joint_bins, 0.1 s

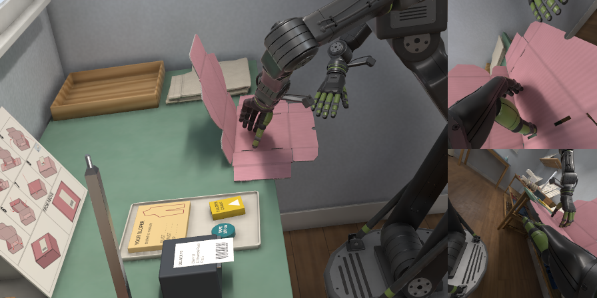R joints -42 46 -12 109 105 -34 -102, 161 -195 718, 12 30 -95, 35 88 32, 28, tips 56 104 74, 26 141 100, 5 153 102, -17 145 97, -40 123 85. L joints 79 28 -125 104 18 -21 28, 417 16 800, 41 0 -91, 2 100 0, 83, tips 15 2 125, 21 -96 126, 4 -96 125, -12 -97 121, -28 -96 107. Torso joints 470. Base. Camera 416 1632 1598, 5 -89 -46, -99 1 -14

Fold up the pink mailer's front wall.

141 125 120 126 119 130 139 74 128 128 128 128 128 128 128 128 128 128 128 128 128 128 128 128 128 128 128 128 128 128 220 128 128 128 128 128 128 128 128 128 128 128 128 128 128 128 128 128 128 128
